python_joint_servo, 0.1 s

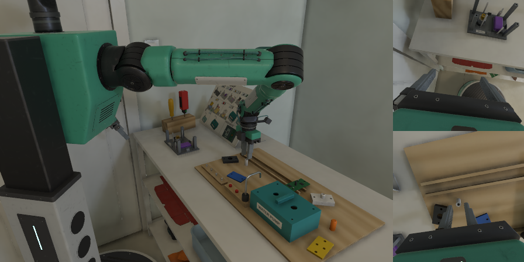R joints 33 92 -68 107 -100 56 -110, 373 -572 63, -1 0 -100, -78 -63 0, 28. L joints 14 23 -43 124 28 -85 3, 450 35 96, 33 -41 -85, -78 -62 0, 110. Torso joints 705. Base. Camera -644 -570 610, 90 19 -40, 20 -98 -3
right.servo_j([0.572, 1.606, -1.194, 1.874, -1.745, 0.975, -1.925])
right.gripper.move(0.028)
left.servo_j([0.248, 0.401, -0.743, 2.171, 0.481, -1.475, 0.054])
left.gripper.move(0.110)
torso.move(0.705)
base.move(0.000, 0.000, 0.000)

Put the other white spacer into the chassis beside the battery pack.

right.servo_j([0.571, 1.602, -1.195, 1.872, -1.749, 0.975, -1.921])
